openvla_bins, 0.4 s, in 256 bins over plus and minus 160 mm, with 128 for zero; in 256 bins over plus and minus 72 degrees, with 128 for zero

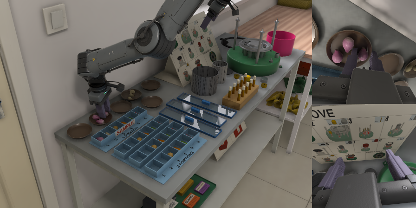R 253 -396 1529, -34 55 76, 53 -55 64, 94. L -210 31 1287, 6 75 66, 33 -64 69, 30. Base. Camera 739, 0 -84 -53

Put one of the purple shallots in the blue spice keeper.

128 128 128 128 128 128 255 128 128 128 128 128 128 54 128 128 128
